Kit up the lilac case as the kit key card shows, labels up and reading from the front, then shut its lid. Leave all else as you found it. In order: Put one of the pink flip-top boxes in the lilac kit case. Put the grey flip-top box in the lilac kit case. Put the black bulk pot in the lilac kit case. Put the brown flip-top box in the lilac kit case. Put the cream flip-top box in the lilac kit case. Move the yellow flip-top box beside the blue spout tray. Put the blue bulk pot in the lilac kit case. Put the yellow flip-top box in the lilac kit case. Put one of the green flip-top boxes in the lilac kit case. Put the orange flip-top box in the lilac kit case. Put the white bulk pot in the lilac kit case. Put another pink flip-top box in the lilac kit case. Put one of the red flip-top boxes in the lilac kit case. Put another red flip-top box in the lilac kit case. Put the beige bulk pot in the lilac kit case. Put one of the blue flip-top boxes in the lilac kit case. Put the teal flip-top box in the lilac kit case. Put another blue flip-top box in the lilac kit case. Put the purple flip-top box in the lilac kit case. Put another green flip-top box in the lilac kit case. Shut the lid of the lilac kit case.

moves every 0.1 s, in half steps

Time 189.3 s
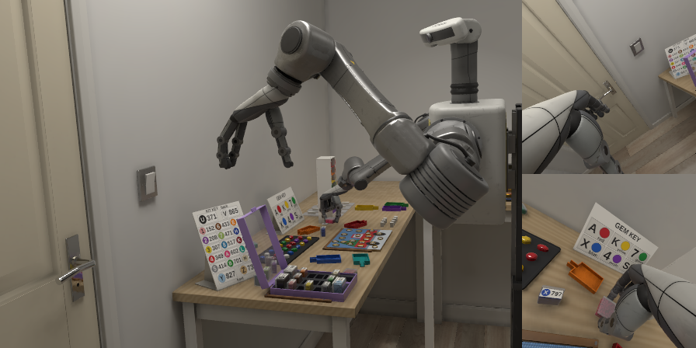C509 R562641828500600500423500564018t515527634i516573635m507549568r489546560e649550772 L497538531500600500593500463104t509510633i525388635m507387635r489387631e568544473

R504492486501504502500t500512497
R506480460501508502500t500512497
R507474430500512500500t500512497
R506478403500516500500t500512497
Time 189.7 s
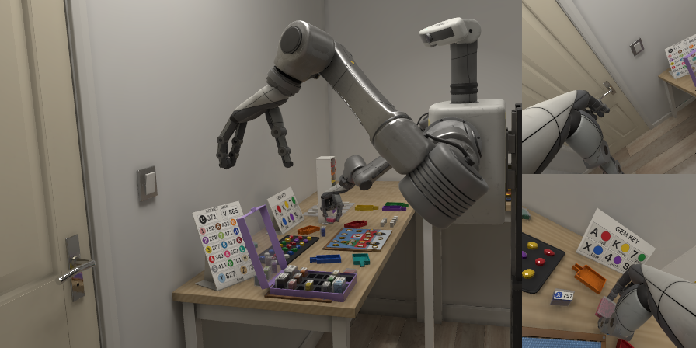C509 R562638820500600500426500568018t515527634i516573635m507549568r489546560e654548771 L497538531500600500593500463104t509510633i525388635m507387635r489387631e568544473

R506486384500518500500t500512497
R504492377500518500500t500512497
R501496374498518501500t500512498e508506498
R501498374498518501500t500512498e498514501
